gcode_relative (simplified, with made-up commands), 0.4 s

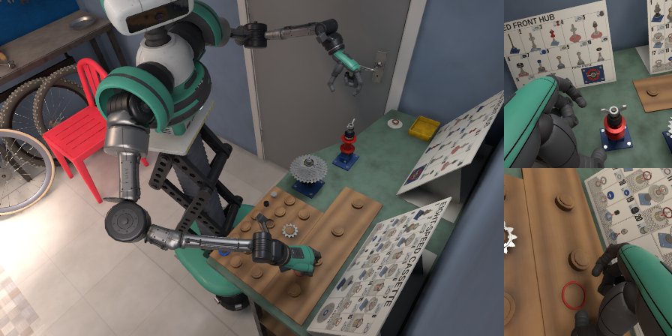R 481 -344 39, -1 0 -100, 88 47 0, 32, tips 16 14 108, 16 79 109, 6 44 74, -10 40 66, -22 39 60. L 525 214 271, -8 -42 -90, -98 20 -1, 40, tips 15 -9 117, 15 -85 118, 6 -43 75, -9 -40 66, -21 -39 60. Base. Camera 567 -792 995, -26 62 -74, 95 28 -10

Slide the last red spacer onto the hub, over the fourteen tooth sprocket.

T1 G91 G1 X0.5 Y0.4 Z-3.9 A0.2 B-0.2 C-8.9 S32.2
T2 G91 G1 X0.0 Y0.0 Z0.0 A0.0 B0.0 C0.0 S40.2
